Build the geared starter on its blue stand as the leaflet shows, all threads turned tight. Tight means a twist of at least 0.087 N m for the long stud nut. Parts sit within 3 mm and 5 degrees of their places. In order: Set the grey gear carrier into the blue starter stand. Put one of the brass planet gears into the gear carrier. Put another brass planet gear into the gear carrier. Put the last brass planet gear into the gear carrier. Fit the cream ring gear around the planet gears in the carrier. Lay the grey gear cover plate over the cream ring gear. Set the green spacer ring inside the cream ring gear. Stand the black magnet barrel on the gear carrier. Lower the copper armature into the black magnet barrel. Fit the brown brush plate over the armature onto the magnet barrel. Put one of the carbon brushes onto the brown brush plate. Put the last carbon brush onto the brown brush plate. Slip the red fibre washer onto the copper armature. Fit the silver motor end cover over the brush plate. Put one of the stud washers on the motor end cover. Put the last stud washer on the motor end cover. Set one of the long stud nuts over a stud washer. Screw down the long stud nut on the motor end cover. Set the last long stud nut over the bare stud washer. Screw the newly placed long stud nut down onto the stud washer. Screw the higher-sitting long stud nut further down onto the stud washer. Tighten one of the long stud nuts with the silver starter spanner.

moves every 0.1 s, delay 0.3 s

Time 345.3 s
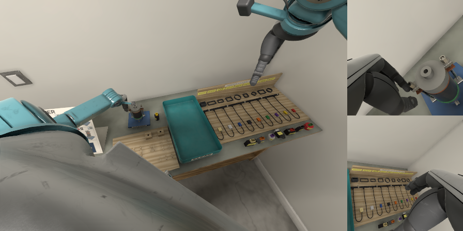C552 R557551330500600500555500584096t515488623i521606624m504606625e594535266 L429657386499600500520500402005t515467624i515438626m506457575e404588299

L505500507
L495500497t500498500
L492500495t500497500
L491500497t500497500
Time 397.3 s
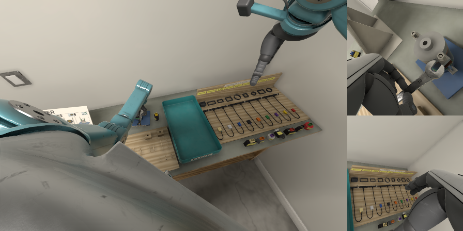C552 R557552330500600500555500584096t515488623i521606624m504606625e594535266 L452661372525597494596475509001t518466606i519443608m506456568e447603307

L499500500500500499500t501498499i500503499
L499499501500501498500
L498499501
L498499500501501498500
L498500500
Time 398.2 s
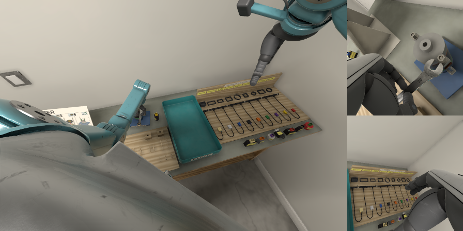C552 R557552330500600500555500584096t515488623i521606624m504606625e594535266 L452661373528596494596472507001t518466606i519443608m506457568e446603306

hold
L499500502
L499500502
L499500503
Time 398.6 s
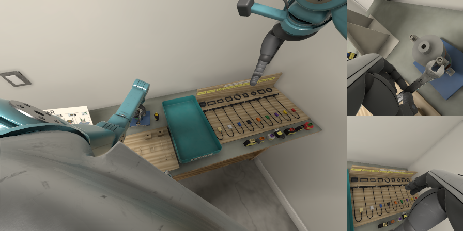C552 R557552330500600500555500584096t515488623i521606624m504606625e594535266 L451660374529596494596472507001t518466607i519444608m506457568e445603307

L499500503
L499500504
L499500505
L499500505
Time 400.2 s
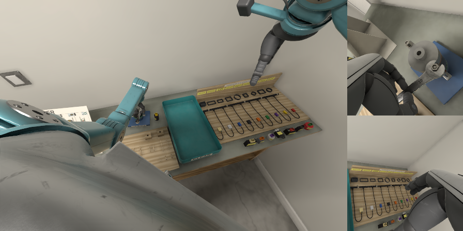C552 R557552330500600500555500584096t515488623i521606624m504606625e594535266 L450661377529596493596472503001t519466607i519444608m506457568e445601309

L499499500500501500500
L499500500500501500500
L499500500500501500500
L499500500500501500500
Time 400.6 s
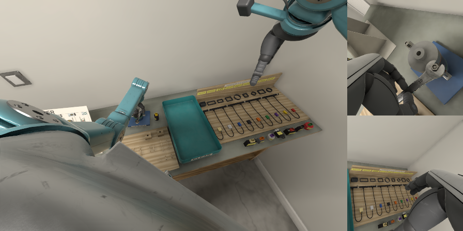C552 R557552330500600500555500584096t515488623i521606624m504606625e594535266 L449660377529596492596471502001t519466607i519444608m506457568e445601309

hold
hold
L499500500500501500500
hold
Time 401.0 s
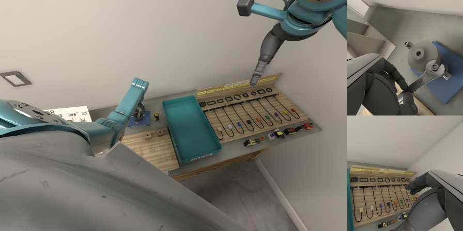C552 R557552330500600500555500584096t515488623i521606624m504606625e594535266 L449661377528596492596471500001t519466607i519444608m506457568e444601309

L498500501500501500500
L498499501500501500500
L498499501500502500500
hold
hold
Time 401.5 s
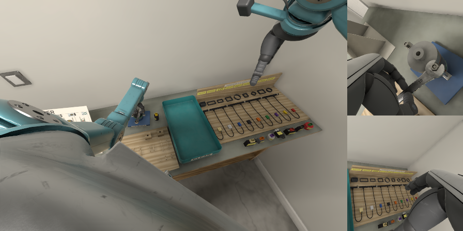C552 R557552330500600500555500584096t515488623i521606624m504606625e593535266 L449661377528596491596471499001t519466607i519444608m506457568e444601309

hold
L499500500500501500500
hold
L499500500500501500500
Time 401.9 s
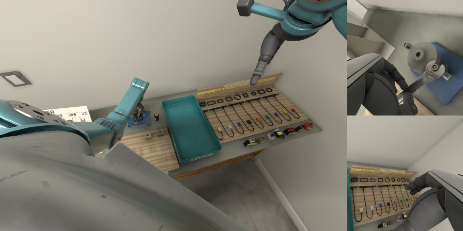C552 R557552330500600500555500584096t515488623i521606624m504606625e593535266 L449661377528596491596472497001t518467607i519444608m506457568e444601309

Le495499500
L499500501500501500500
L498500501
L498500500500501500500
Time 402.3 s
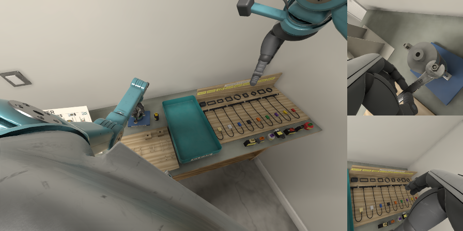C552 R557552330500600500555500584096t515488623i521606624m504606625e593535266 L448661377528596491596472496001t519467607i519444608m506457568e443601309

hold
hold
hold
hold
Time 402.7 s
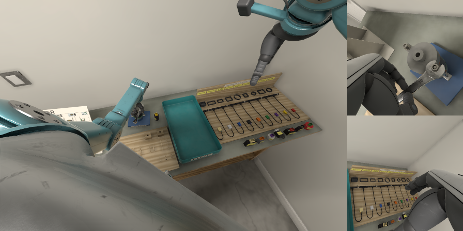C552 R557552330500600500555500584096t515488623i521606624m504606625e593535266 L448661377528596490596472495001t519467607i519444608m506457568e442601309

L499500501500501500500
hold
L499499501500501500500
L499499501500501500500
L499500500500502500500
L498500500
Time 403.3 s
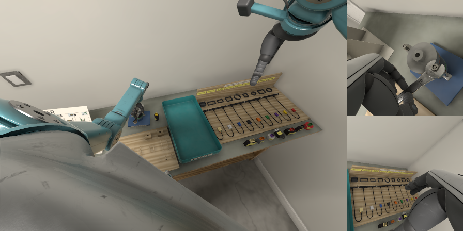C552 R557552330500600500555500584096t515488623i521606624m504606625e593535266 L448661377527596490596472494001t518467607i519444608m506457568e442601309

hold
L499500501500501500500
L499500501500502500500
hold
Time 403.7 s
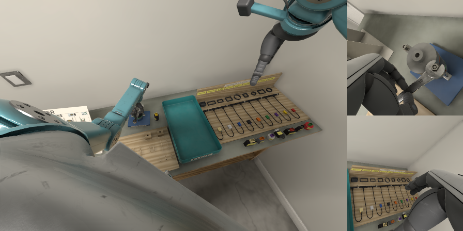C552 R557552330500600500555500584096t515488623i521606624m504606625e593535266 L447661377527596489596472492001t519467607i519444608m506457568e441601309

L499500501501501499500
L499500501
L498499501500501500500
L499499501500502500500
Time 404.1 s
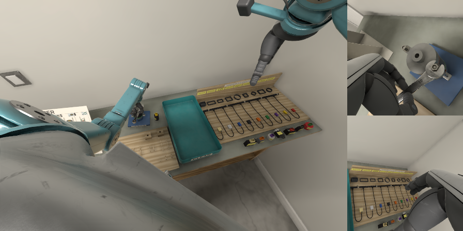C552 R557552330500600500555500584096t515488623i521606624m504606625e593535266 L447661377527596489595472490001t518467607i519444608m506457568e441601309

L499500501
L499500501500501500500
L499500501500501500500
L499499501500501500500
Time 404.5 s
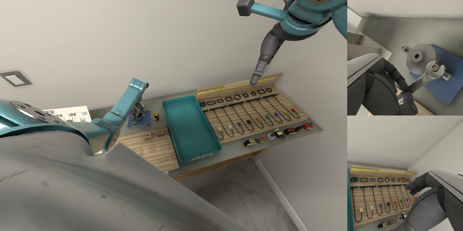C552 R557552330500600500555500584096t515488623i521606624m504606625e593535266 L447661377527596489595471487001t518467607i519444608m506457568e440601308

L499499501500501500500
L500500500500500500500
L500500500500500500500
hold
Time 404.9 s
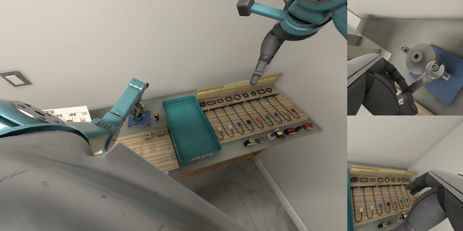C552 R557552330500600500555500584096t515488623i521606624m504606625e593535266 L447660377527596488595471486001t518467607i519444608m506457568e440601308

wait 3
L500500501500501500500
L499500501
L499500500500501500500
L498500500500501500500
hold
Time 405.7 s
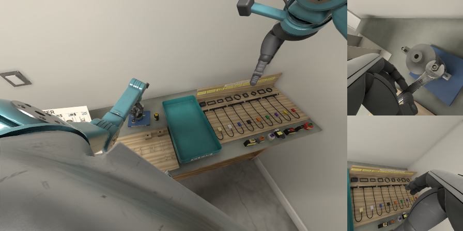C552 R557552330500600500555500584096t515488623i521606624m504606625e594535266 L447661377527596488595471485001t518467607i519444608m506457568e440601308

hold
hold
hold
L499500500500501500500
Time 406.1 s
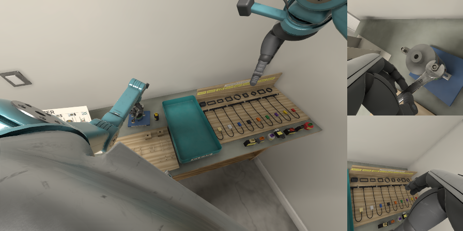C552 R557552330500600500555500584096t515488623i521606624m504606625e593535266 L446661377527596487595471484001t519467607i519444608m506457568e439601308

hold
L499500501500501500500
L498500501500501500500
L498500501500501500500
L499500500500501500500
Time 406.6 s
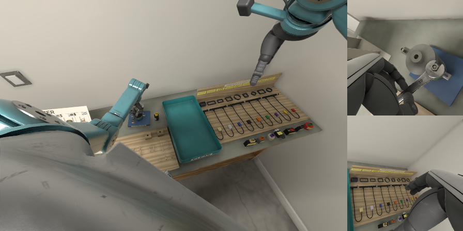C552 R557552330500600500555500584096t515488623i521606624m504606625e593535266 L446661377527596487594471483001t519467607i519444608m506457568e439601308

hold
hold
hold
L499500500500501500500
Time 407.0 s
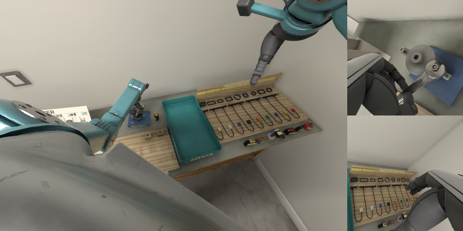C552 R557552330500600500555500584096t515488623i521606624m504606625e593535266 L446661377526596487594472482001t519467607i519444608m506457568e439601308

hold
L499500501500501500500
L498500501500501500500
L498499501500501500500
hold
L500500500
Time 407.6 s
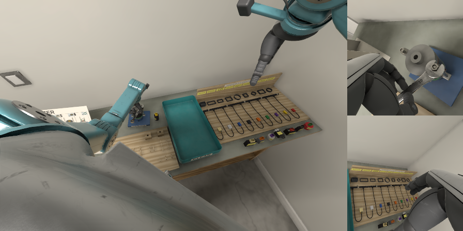C552 R557552330500600500555500584096t515488623i521606624m504606625e593535266 L446661377526596486594472480001t519467607i519444608m506457568e438601308

hold
hold
hold
L499500500500501500500
L499500501500502500500
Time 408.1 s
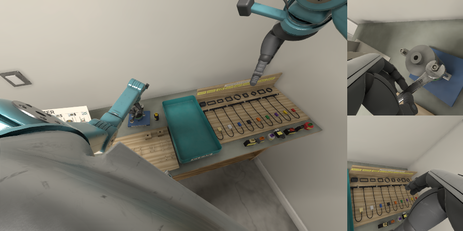C552 R557552330500600500555500584096t515488623i521606624m504606625e594535266 L445661377526596486594472480001t519467607i519444608m506457568e438601308

hold
L499499501500501500500
L498499501500501500500
L498500501500501500500
L499500501500501500500
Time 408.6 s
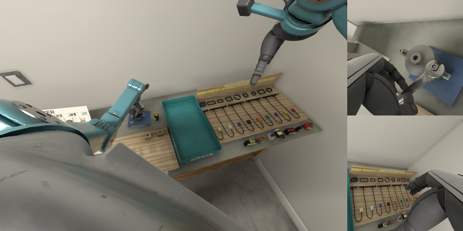C552 R557552330500600500555500584096t515488623i521606624m504606625e593535266 L445661377526596486593472478001t519467607i519444608m506457568e438601308

L499500501500502500500
hold
L499500501500501500500
L499500501500501500500
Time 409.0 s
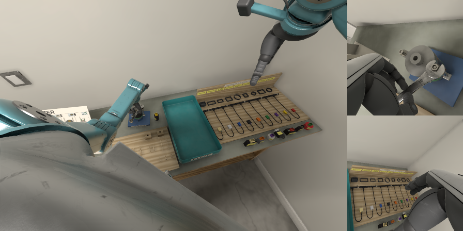C552 R557552330500600500555500584096t515488623i521606624m504606625e593535266 L445661377525596485593472476001t518467607i519444608m506457568e437601308

hold
L499500501500501499500
L499500501500502499500
L498499501500502500500
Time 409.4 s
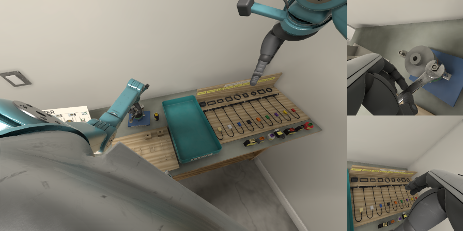C552 R557552330500600500555500584096t515488623i521606624m504606625e593535266 L445661378525596484592472475001t518467607i519444608m506457568e437601308

hold
L499500501500501500500
hold
L499500501500501500500
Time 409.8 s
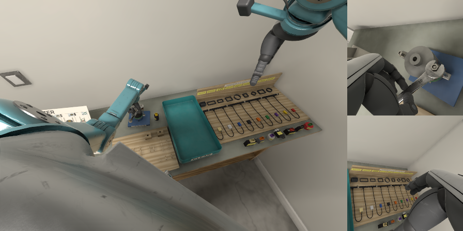C552 R557552330500600500555500584096t515488623i521606624m504606625e594535266 L444661378525595484592471472001t518467607i519444608m506457568e437601307

L499500501500502500500
L498500501
L498499501500501500500
L499499501500501500500
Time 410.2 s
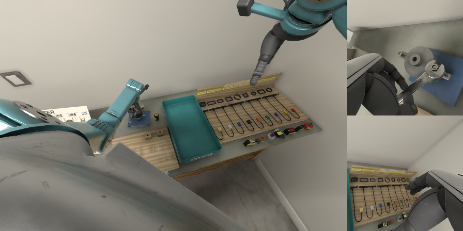C552 R557552330500600500555500584096t515488623i521606624m504606625e593535266 L444661378525595484591471471001t518467607i519444608m506457568e436601307

L499500501
L499500501500501500500
L498500501500501500500
L498500501500502500500
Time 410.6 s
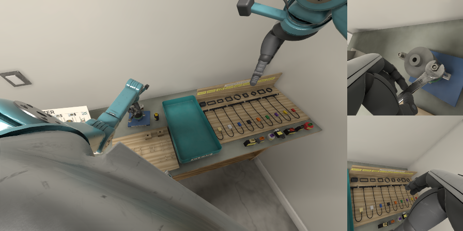C552 R557552330500600500555500584096t515488623i521606624m504606625e594535266 L444661378524595483591471469001t518467607i519444608m506457568e436601307

hold
L499500501500501500500
L499500501500501500500
hold
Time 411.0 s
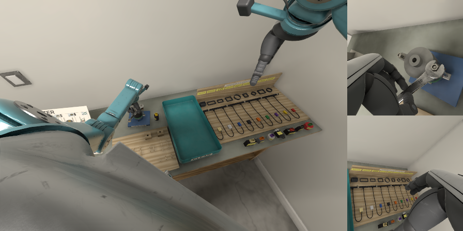C552 R557552330500600500555500584096t515488623i521606624m504606625e593535266 L443661378524595482590471467001t518467607i519444608m506457568e435601307

L498500501500501500500
L498500501500502500500
hold
L499500501500501500500
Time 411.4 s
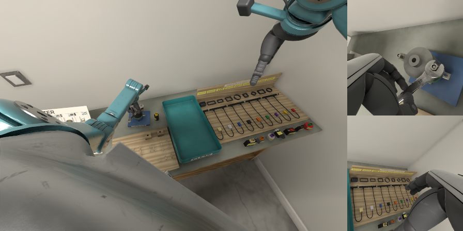C552 R557552330500600500555500584096t515488623i521606624m504606625e593535266 L443661378524595482590471466001t518467607i519444608m506457568e435601307

L498500501500501500500
L498500501500501500500
L499500501500501500500
L499500501500501500500
